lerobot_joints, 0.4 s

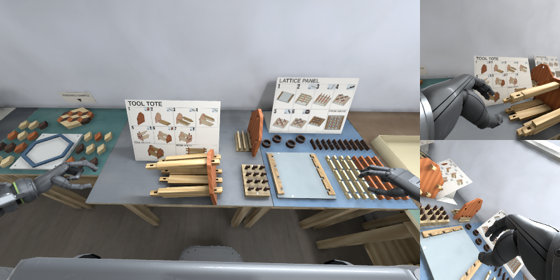R joints 37 118 -86 111 34 34 43, 331 -480 227, 38 18 -91, 82 38 42, 31, tips 13 17 104, 20 61 106, 5 61 105, -8 34 55, -18 32 50. L joints 85 116 -116 116 -15 32 131, 331 382 226, 14 -74 -66, -99 -5 -15, 39, tips 13 -13 104, 20 -65 106, 5 -65 105, -8 -34 55, -18 -33 50. Torso joints 856. Base. Camera 127 1 671, 63 1 -78, 2 -100 0
{"right_j1.pos": 36.7, "right_j2.pos": 117.9, "right_j3.pos": -85.6, "right_j4.pos": 110.8, "right_j5.pos": 34.1, "right_j6.pos": 34.2, "right_j7.pos": 43.0, "right_grip.pos": 38, "right_thumb_x.pos": 12.6, "right_thumb_y.pos": 17.4, "right_thumb_z.pos": 104.5, "right_index_x.pos": 19.9, "right_index_y.pos": 60.7, "right_index_z.pos": 105.7, "right_middle_x.pos": 5.0, "right_middle_y.pos": 60.6, "right_middle_z.pos": 105.4, "right_ring_x.pos": -8.0, "right_ring_y.pos": 33.9, "right_ring_z.pos": 55.3, "right_little_x.pos": -17.9, "right_little_y.pos": 32.4, "right_little_z.pos": 50.0, "left_j1.pos": 84.7, "left_j2.pos": 116.0, "left_j3.pos": -116.1, "left_j4.pos": 115.6, "left_j5.pos": -15.4, "left_j6.pos": 32.4, "left_j7.pos": 131.1, "left_grip.pos": 48, "left_thumb_x.pos": 12.8, "left_thumb_y.pos": -13.4, "left_thumb_z.pos": 104.3, "left_index_x.pos": 19.9, "left_index_y.pos": -64.8, "left_index_z.pos": 105.7, "left_middle_x.pos": 5.2, "left_middle_y.pos": -65.0, "left_middle_z.pos": 105.2, "left_ring_x.pos": -7.9, "left_ring_y.pos": -33.9, "left_ring_z.pos": 55.2, "left_little_x.pos": -18.0, "left_little_y.pos": -32.6, "left_little_z.pos": 49.8, "t1.pos": 855.7, "forward.pos": 0.0, "left.pos": 0.0, "turn_left.pos": 0.0}

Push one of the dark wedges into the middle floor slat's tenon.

{"right_j1.pos": 36.8, "right_j2.pos": 118.0, "right_j3.pos": -85.6, "right_j4.pos": 111.0, "right_j5.pos": 34.1, "right_j6.pos": 34.1, "right_j7.pos": 42.9, "right_grip.pos": 38, "right_thumb_x.pos": 12.7, "right_thumb_y.pos": 16.8, "right_thumb_z.pos": 104.5, "right_index_x.pos": 19.9, "right_index_y.pos": 60.7, "right_index_z.pos": 105.7, "right_middle_x.pos": 5.0, "right_middle_y.pos": 60.5, "right_middle_z.pos": 105.4, "right_ring_x.pos": -8.0, "right_ring_y.pos": 34.4, "right_ring_z.pos": 55.1, "right_little_x.pos": -17.8, "right_little_y.pos": 32.4, "right_little_z.pos": 50.1, "left_j1.pos": 84.8, "left_j2.pos": 116.0, "left_j3.pos": -116.2, "left_j4.pos": 115.5, "left_j5.pos": -15.4, "left_j6.pos": 32.5, "left_j7.pos": 131.0, "left_grip.pos": 48, "left_thumb_x.pos": 12.8, "left_thumb_y.pos": -13.4, "left_thumb_z.pos": 104.4, "left_index_x.pos": 20.4, "left_index_y.pos": -64.9, "left_index_z.pos": 105.7, "left_middle_x.pos": 5.2, "left_middle_y.pos": -65.1, "left_middle_z.pos": 105.1, "left_ring_x.pos": -7.9, "left_ring_y.pos": -34.0, "left_ring_z.pos": 55.3, "left_little_x.pos": -17.9, "left_little_y.pos": -32.6, "left_little_z.pos": 49.9, "t1.pos": 855.7, "forward.pos": -5.8, "left.pos": 12.6, "turn_left.pos": -4.8}
